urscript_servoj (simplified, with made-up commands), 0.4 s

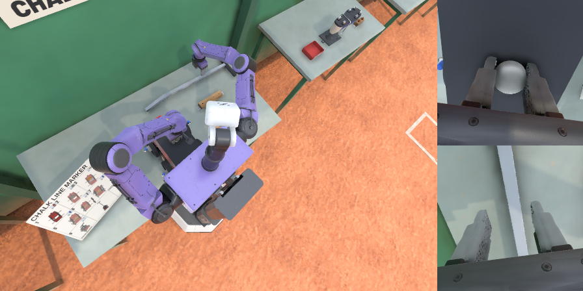R joints 116 45 26 70 101 71 83, 566 -474 106, -1 -11 -99, -99 11 0, 50. L joints 145 5 62 124 -27 -60 97, 282 -27 232, 0 0 -100, 11 99 0, 35. Torso joints 745. Base. Camera -37 225 1321, 13 -33 -93, -70 -70 15
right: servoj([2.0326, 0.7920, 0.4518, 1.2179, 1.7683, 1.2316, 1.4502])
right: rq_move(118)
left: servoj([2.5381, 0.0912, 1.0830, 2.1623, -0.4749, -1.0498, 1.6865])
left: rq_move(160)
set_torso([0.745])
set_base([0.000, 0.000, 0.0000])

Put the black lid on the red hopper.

right: servoj([2.0049, 0.7937, 0.4580, 1.2084, 1.7729, 1.2108, 1.4540])
left: servoj([2.5289, 0.0750, 1.0752, 2.1551, -0.4804, -1.0434, 1.6856])
left: rq_move(106)
set_base([0.000, 0.000, -0.0001])
